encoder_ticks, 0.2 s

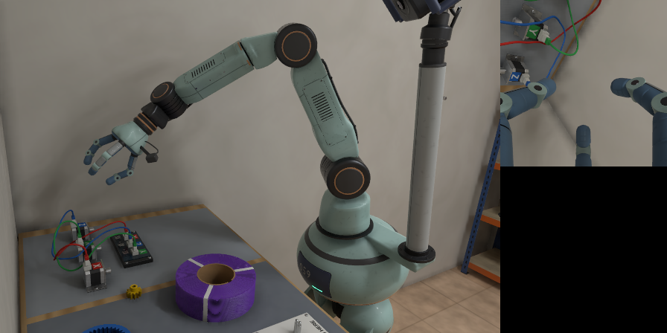R joints 30 13 101 64 26 -82, 573 -238 246, 72 -3 -69, 69 4 72, 67, tips 0 -42 147, 36 21 147, -36 20 147. Torso joints 202. Base. Camera 717 724 552, -50 -82 -29, -86 51 6
2394,2199,3200,2775,2345,1121,67,0,-42,147,36,21,147,-36,20,147,202,0,0,2048

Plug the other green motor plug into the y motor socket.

done
